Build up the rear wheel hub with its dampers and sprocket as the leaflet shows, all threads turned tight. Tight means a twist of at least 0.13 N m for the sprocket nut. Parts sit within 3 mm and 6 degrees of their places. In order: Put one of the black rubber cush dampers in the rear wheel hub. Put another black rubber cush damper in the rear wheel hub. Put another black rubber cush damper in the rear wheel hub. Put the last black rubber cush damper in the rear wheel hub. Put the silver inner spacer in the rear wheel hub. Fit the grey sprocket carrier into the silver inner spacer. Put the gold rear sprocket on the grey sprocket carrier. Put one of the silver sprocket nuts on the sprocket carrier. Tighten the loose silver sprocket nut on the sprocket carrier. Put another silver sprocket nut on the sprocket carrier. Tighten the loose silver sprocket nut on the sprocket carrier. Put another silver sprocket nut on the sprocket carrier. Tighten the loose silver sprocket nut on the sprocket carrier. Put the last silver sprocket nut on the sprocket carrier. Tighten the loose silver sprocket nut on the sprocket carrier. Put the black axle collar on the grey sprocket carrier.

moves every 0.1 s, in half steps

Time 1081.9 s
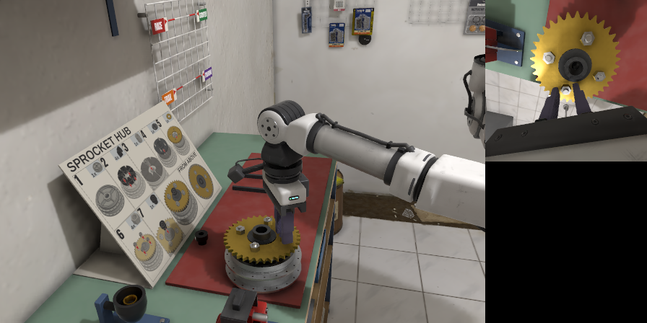C525 R515615408500600499476501597026e588571355

R486470509499500504500
R468472520499504510500
R438476535497512524500
R414480548496522537500
R395492563494532538500
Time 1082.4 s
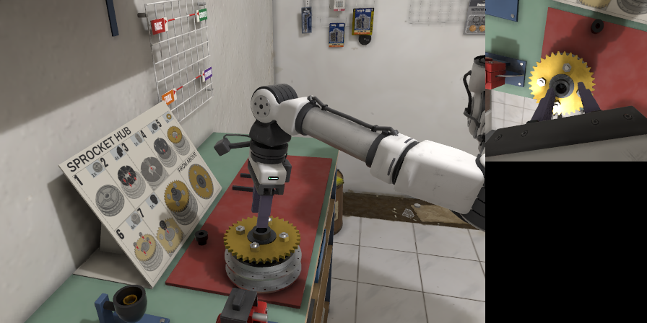C525 R501608416481598498487500599044e581568359

R385506571494538533500e438504540
R385530573495540523500e430506549
R394548570498540514500e431522556
R413568558502534510500e448542547
R434576545506526508500e469550534
